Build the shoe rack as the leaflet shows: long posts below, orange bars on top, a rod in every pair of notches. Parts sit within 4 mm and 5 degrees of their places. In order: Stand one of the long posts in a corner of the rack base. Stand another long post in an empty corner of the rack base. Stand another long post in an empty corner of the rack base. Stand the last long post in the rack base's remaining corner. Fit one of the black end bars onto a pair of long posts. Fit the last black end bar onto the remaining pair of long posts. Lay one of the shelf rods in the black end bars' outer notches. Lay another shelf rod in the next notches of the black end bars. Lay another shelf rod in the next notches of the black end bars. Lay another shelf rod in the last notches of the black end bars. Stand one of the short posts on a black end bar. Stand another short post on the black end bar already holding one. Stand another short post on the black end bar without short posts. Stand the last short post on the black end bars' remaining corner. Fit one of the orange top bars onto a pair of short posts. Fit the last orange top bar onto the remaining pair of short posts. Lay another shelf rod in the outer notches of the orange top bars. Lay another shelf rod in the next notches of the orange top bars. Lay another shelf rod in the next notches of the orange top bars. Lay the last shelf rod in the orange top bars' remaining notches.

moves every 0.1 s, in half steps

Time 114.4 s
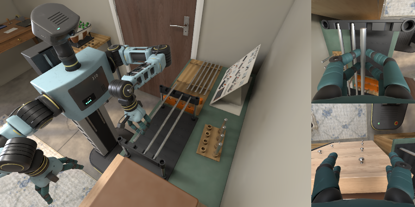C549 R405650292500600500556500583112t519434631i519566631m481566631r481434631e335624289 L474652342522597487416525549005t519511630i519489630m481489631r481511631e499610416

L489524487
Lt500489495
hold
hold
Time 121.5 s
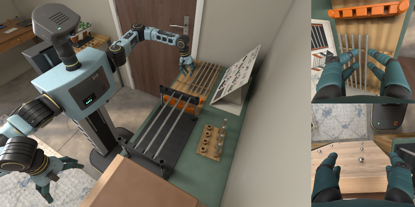C549 R406650293500600500556500583112t519434631i519566631m481566631r481434631e335624289 L545682470522597486417526550019t519518631i519482631m481482631r481518632e464620508

L505592514
L500556504
hold
hold
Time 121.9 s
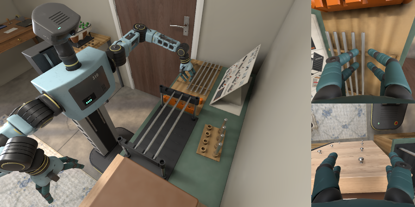C549 R406650293500600500556500583112t519434631i519566631m481566631r481434631e335624289 L546694472522597487417526550019t519518631i519482631m481482631r481518632e466621508

hold
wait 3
L498498498
hold
L498498496
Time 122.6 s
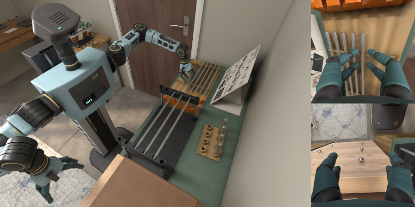C549 R406650293500600500556500583112t519434631i519566631m481566631r481434631e335624289 L546694472522597487417526550019t519518631i519482631m481482631r481518632e466621508

L498498498
hold
hold
L505512510
L513526517
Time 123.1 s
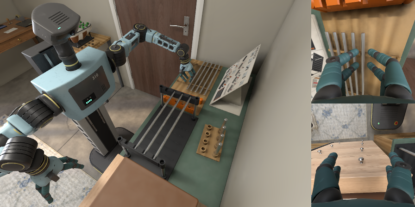C549 R406650293500600500556500583112t519434631i519566631m481566631r481434631e335624289 L547695472522597487417526550019t519518631i519482631m481482631r481518632e466621508

L517534517
L515536509
L510534501500498500500
L506534498
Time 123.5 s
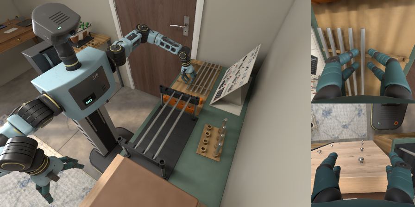C549 R406650293500600500556500583112t519434631i519566631m481566631r481434631e335624289 L549701473522597487417526549019t519518631i519482631m481482631r481518632e469622506

L506534496
L506530496
L504520496
hold
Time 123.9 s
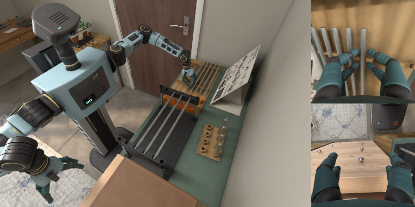C549 R406650293500600500556500583112t519434631i519566631m481566631r481434631e335624289 L551706473522597487416526549019t519518631i519482631m481482631r481518632e472622504

hold
hold
Lt500495500i500505500m500505500r500494500
hold
Lt500495500i500505500m500505500r500494500
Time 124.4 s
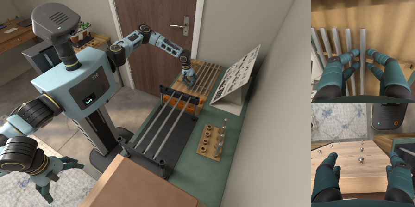C549 R406650293500600500556500583112t519434631i519566631m481566631r481434631e335624289 L550706473522597487417526549013t519514631i519485631m481485631r481514632e472622504

Lt500495500i500505500m500505500r500494500
Lt500495500i500501500m500501500r500494500
Lt500497499i500504498m500505498r500495498
Lt500493496i500514494m500514494r500487493
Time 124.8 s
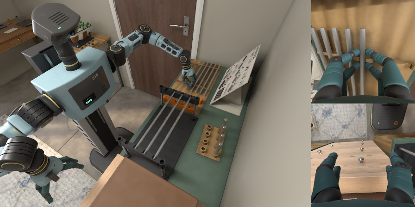C549 R406650293500600500556500583112t519434631i519566631m481566631r481434631e335624289 L550706473522597487417526549009t519511632i519486632m481486632r481511632e472622504

Lt500488494i500523489m500523489r500480489
Lt500487493i500524488m500524488r500478488
Li500522488m500523488
Li500522489
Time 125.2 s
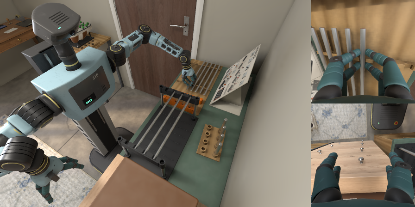C549 R406650293500600500556500583112t519434631i519566631m481566631r481434631e335624289 L550706473522597487417526549006t519510630i519488631m481488631r481510631e472622504

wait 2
L498472500
L498444500
L496406496
L493382490
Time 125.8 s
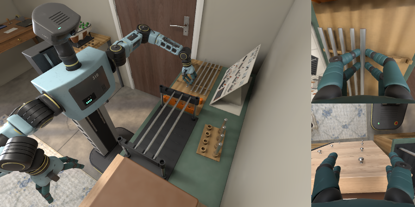C549 R406650293500600500556500583112t519434631i519566631m481566631r481434631e335624289 L550699473522597487417526549006t519510630i519488631m481488631r481510631e470621506

L486370477
L481368463e483498509
L472374446e492504507
L465384431
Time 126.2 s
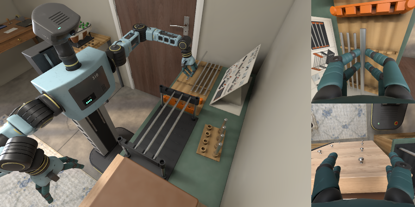C549 R406650293500600500556500583112t519434631i519566631m481566631r481434631e335624289 L548678467522597487417526549006t519510630i519488631m481488631r481510631e466621507

L453398415
L446416402
L441434390
L439450382
